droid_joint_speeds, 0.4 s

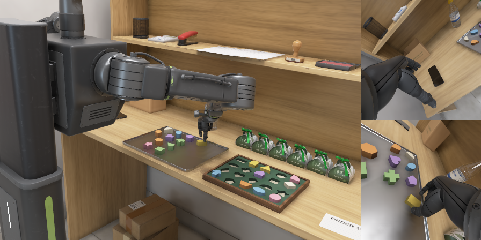R joints 80 33 -104 82 90 -33 -9, 576 -71 41, 0 -1 -100, 55 83 -1, 22, tips 13 15 105, 12 64 105, 6 37 62, -8 34 55, -18 33 50. L joints -56 71 82 131 84 -81 23, 361 414 281, 0 0 -100, -100 0 0, 81, tips 13 10 103, 18 -89 104, 3 -90 105, -11 -90 102, -24 -88 86. Torso joints 665. Base. Camera -454 -818 552, 72 61 -33, 66 -75 5

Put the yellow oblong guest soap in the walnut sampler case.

[-0.02, -0.03, -0.05, -0.07, 0.11, 0.07, -0.12, 0.85, 0.000, 0.008, 0.001, 0.000, -0.013, 0.000, 0.000, 0.000, 0.000, 0.000, 0.000, 0.000, 0.000, 0.000, 0.000, 0.00, 0.00, 0.00, 0.00, 0.00, 0.00, 0.00, 0.00, 0.000, 0.000, 0.000, 0.000, 0.000, 0.000, 0.000, 0.000, 0.000, 0.000, 0.000, 0.000, 0.000, 0.000, 0.000, 0.000, 0.000, 0.000, 0.000]
